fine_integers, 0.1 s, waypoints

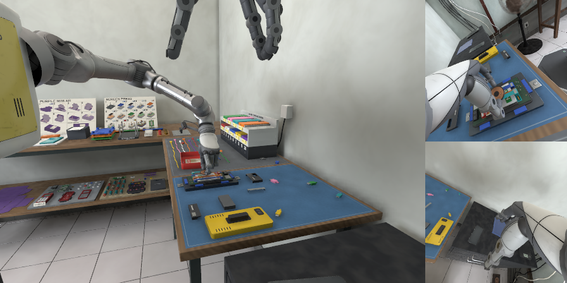R 514 -67 409, 0 0 -100, 100 0 0, 104, tips 9 -10 133, 25 112 135, 7 113 135, -11 113 131. L 490 383 45, -8 -6 -100, -25 97 -3, 21, tips 15 -24 122, 18 -75 124, 7 -48 72, -11 -45 64. Base. Camera 492 -381 364, 3 97 -25, 100 -4 -2
51410,-6710,40896,22206,22212,-45,10370,876,-996,13308,2490,11223,13492,654,11267,13535,-1139,11307,13135,48952,38307,4473,3900,-30300,693,2103,1540,-2436,12195,1752,-7524,12382,700,-4793,7175,-1057,-4476,6399,0,0,0

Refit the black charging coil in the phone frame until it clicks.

51440,-6827,40872,22208,22214,-27,10370,877,-993,13308,2491,11221,13493,655,11266,13535,-1140,11305,13136,49038,39094,2894,3935,-30297,585,585,1535,-2908,12102,1777,-7011,12237,702,-4792,7183,-1059,-4473,6407,60,-63,3
